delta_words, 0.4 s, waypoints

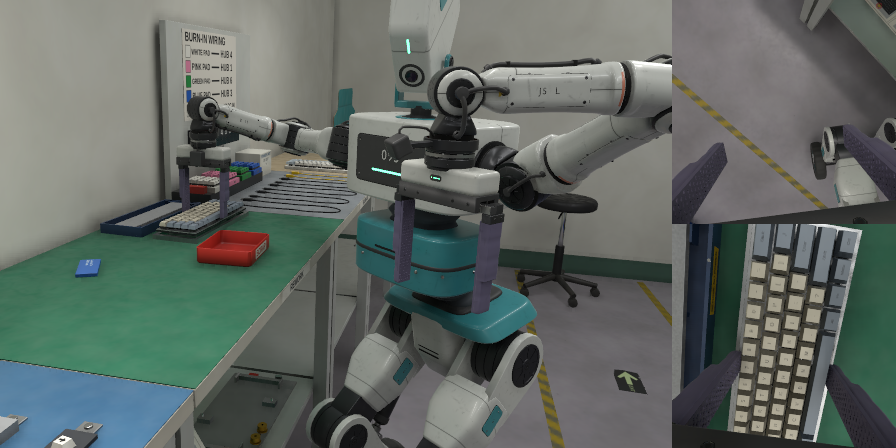R -325 363 1496, 0 100 0, 97 0 -25, 94. L 150 280 764, 0 100 0, -63 0 77, 128. Base. Camera 403, 1 25 97, 100 -3 0

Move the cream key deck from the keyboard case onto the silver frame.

R down 7 tipaway 0 open 12 L right 0 B500500500
